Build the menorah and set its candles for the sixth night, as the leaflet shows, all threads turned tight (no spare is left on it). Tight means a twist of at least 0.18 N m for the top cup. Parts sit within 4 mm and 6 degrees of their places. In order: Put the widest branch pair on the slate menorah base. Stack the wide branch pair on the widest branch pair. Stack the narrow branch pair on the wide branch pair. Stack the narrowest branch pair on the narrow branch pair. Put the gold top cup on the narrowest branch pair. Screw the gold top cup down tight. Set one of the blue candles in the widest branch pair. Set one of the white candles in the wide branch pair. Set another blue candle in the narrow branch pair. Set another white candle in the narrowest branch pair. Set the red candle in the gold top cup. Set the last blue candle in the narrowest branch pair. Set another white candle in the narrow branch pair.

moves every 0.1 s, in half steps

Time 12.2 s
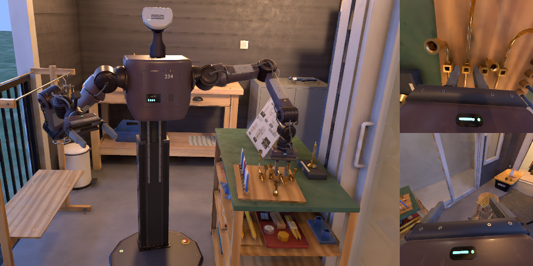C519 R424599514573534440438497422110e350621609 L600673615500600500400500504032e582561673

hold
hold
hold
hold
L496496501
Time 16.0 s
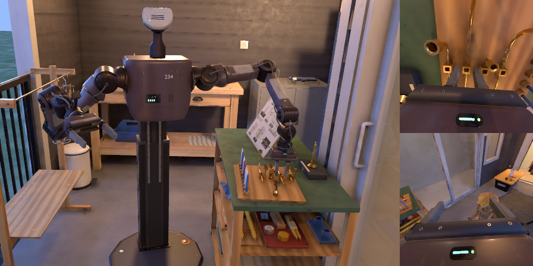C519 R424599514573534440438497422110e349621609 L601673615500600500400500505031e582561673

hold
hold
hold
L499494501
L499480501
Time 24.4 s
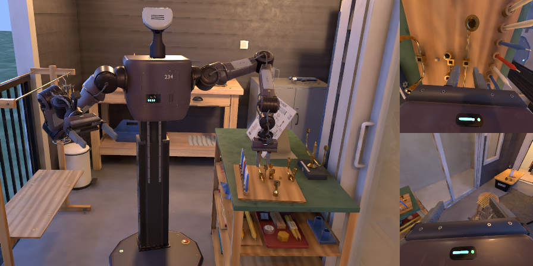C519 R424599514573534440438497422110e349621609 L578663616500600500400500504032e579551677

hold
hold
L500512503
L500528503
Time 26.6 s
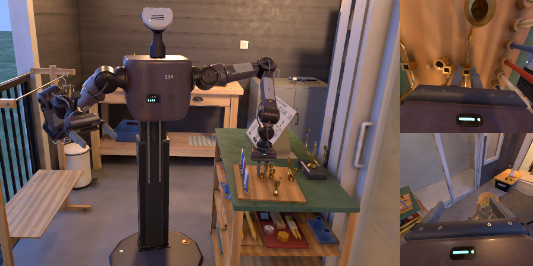C519 R424599514573534440438497422110e349621609 L578674616500600500400500504019e581557674

L513436507
L524420512500498500500
L548420522
L570430528500498500500e475460529
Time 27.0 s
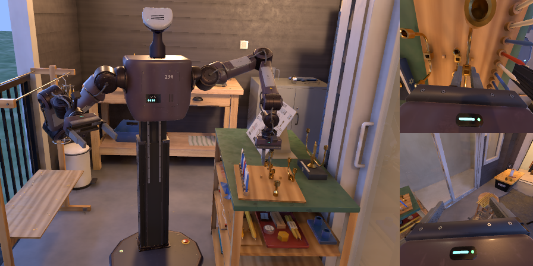C519 R423599514573534440438497422110e349621609 L585659619501600500400501503019e577546679

L584440534
L588446535500498500500
L590450537500496500500
L590452537500496500500
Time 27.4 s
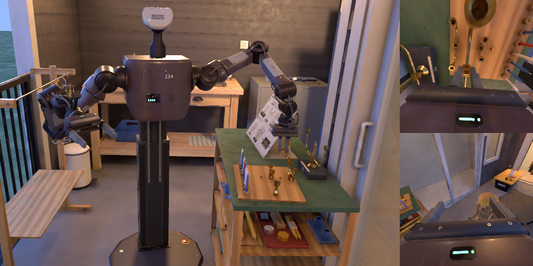C519 R424599514573534440438497422110e350621609 L604647626500600500400500501019e572540683

L591456538
L591458538500498500500
L591460538
L591464538501498499500
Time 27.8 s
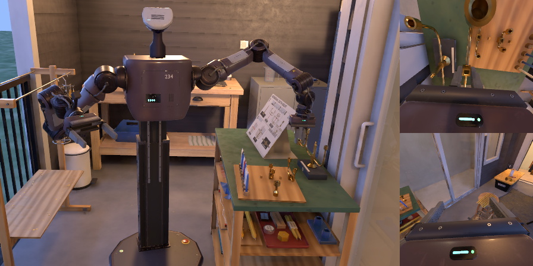C519 R424599514573534440438497422110e350621609 L625637634499600500400499499019e573538680

L591468538501496499500
L586472535
L561488526
L536504518500498497500
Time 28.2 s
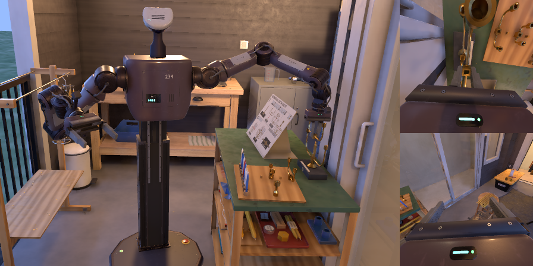C519 R424599514573534440438497422110e350621609 L642633641499600500400499498019e577541672

L516508510
L503506503
L496504501e504514501
L496502501e503512503
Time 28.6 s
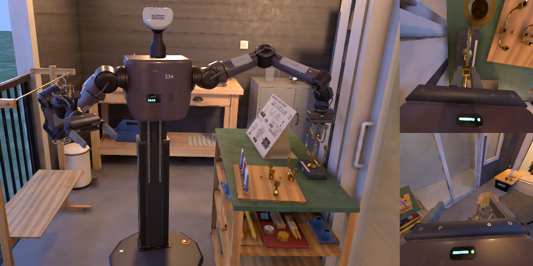C519 R424599514573534440438497422110e349621609 L645635642500600500400500497019e578544671

Le503504497
hold
hold
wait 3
L494496503
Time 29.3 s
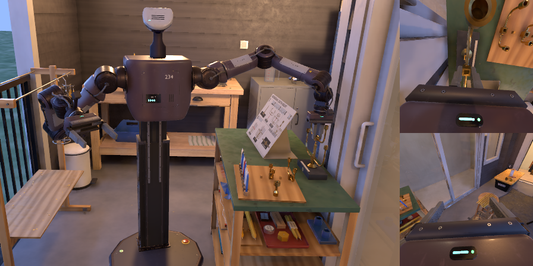C519 R424599514573534440438497422110e349621609 L645636642500600500400500497019e579544671

hold
hold
hold
L497510500
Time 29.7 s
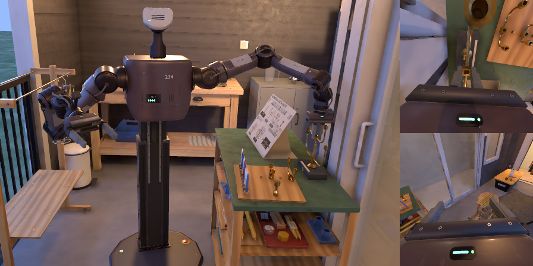C519 R424599514573534440438497422110e349621609 L645636642500600500400500497019e578544672

L497522500500502500500
L496528501
L499526501
L496532501
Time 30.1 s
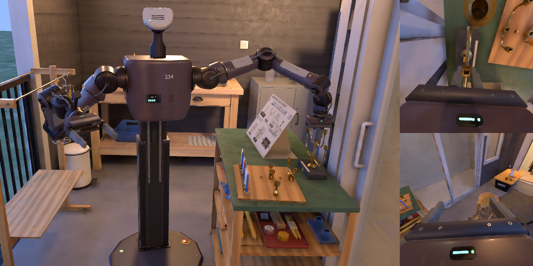C519 R424599514573534440438497422110e349621609 L645642642500600500400500498019e579547671

L496540501
L496550501
L496556501
L496546501
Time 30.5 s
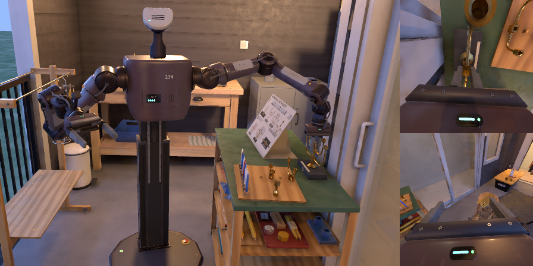C519 R424599514573534440438497422110e349621609 L645653642500600500400500497019e581553671

L496530501
L496510501
hold
L496498501
hold
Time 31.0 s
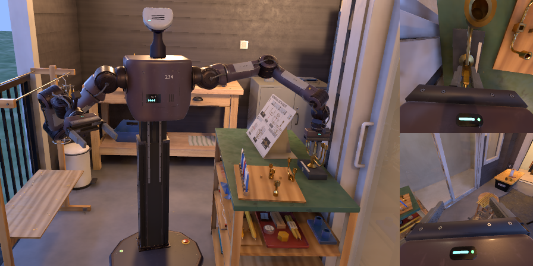C519 R424599514573534440438497422110e349621609 L645657642500600500400500498019e582555670

L496498501500500500513
hold
hold
hold
hold
